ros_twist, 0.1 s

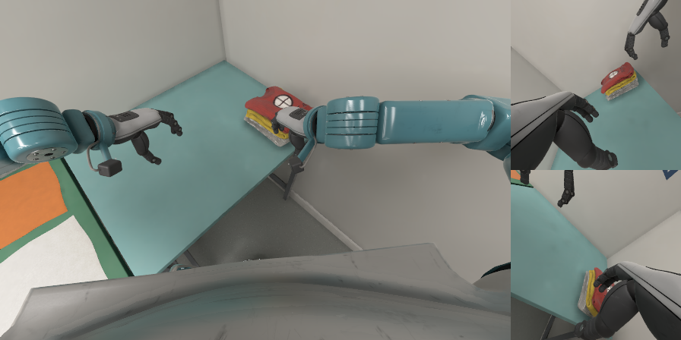R 422 -118 189, 15 -6 -99, 91 40 11, 70, tips 15 4 124, 21 89 125, 4 89 125. L 428 176 204, 11 -14 -99, -85 50 -16, 70, tips 15 -4 124, 21 -89 126, 4 -89 125. Base. Head -6 60. Camera 122 -7 577, 50 -5 -86, -10 -99 0

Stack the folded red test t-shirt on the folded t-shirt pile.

right_twist: {linear: {x: 0.000, y: 0.000, z: 0.000}, angular: {x: 0.00, y: 0.00, z: 0.00}}
right_gripper: {position: 0.070}
right_thumb: {thumb_x: 0.000, thumb_y: 0.000, thumb_z: 0.000}
right_index: {index_x: 0.000, index_y: 0.000, index_z: 0.000}
right_middle: {middle_x: 0.000, middle_y: 0.000, middle_z: 0.000}
left_twist: {linear: {x: 0.000, y: 0.000, z: 0.000}, angular: {x: 0.00, y: 0.00, z: 0.00}}
left_gripper: {position: 0.070}
left_thumb: {thumb_x: 0.000, thumb_y: 0.000, thumb_z: 0.000}
left_index: {index_x: 0.000, index_y: 0.000, index_z: 0.000}
left_middle: {middle_x: 0.000, middle_y: 0.000, middle_z: 0.000}
cmd_vel: {linear: {x: -0.061, y: 0.015}, angular: {z: 0.00}}
head: {pan: 0.00, tilt: 0.00}
